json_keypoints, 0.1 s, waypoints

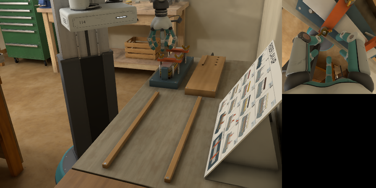R 197 326 95, 0 0 -100, 49 -87 0, 66, tips 0 -38 145, 41 -13 147, 25 35 147, -25 34 147, -41 -13 147. Camera 1382 -328 491, -82 37 -44, 43 90 -5
{"arm": {"points": [196.5, 325.6, 214.5, 175.9, 363.8, 94.6, 217.7, 288.5, 94.4], "thumb": [0.0, -37.5, 145.2], "index": [41.3, -13.4, 146.9], "middle": [25.4, 34.7, 146.7], "ring": [-25.2, 34.4, 146.6], "little": [-41.3, -13.4, 146.7]}}

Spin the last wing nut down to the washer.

{"arm": {"points": [197.3, 352.4, 214.5, 176.0, 391.3, 94.6, 219.4, 314.3, 94.4], "thumb": [0.0, -43.0, 147.2], "index": [41.1, -13.4, 146.9], "middle": [25.4, 34.4, 146.7], "ring": [-25.4, 34.5, 146.4], "little": [-41.0, -13.5, 146.7]}}
